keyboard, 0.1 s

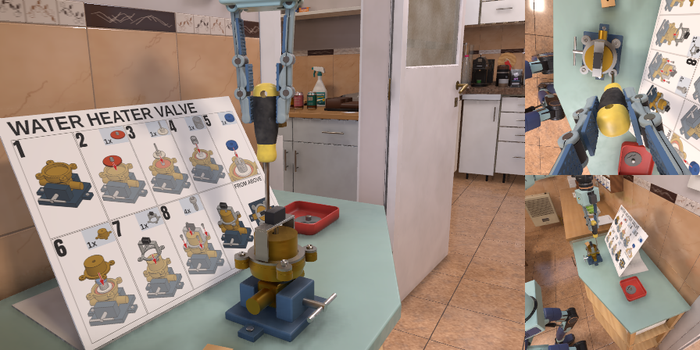R 2 48 585, 0 100 0, -98 0 22, 31. Base. Camera 1157, -1 23 97, 100 3 0

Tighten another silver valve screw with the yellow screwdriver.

> d1 q12 x9
